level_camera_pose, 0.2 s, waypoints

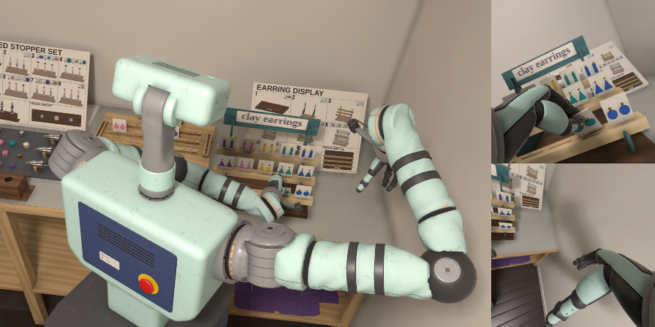R 368 667 732, -23 96 -13, 83 26 50, 81, tips 13 -10 103, 18 89 104, 3 90 105. L 229 978 1026, 38 78 50, 15 48 -86, 0, tips 12 -33 104, 18 -42 105, 4 -45 105. Base. Camera 1089, 7 65 76, 99 -11 0
R592667433477596487583526550081t500500500i500500500m500500500 L557745506538578550515548414000t500500500i500500500m500500500 B500500500

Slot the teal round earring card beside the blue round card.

R592667433478596486582526550081 L557746507538577550514549414000t503490496i499507497m499503499 B500499500
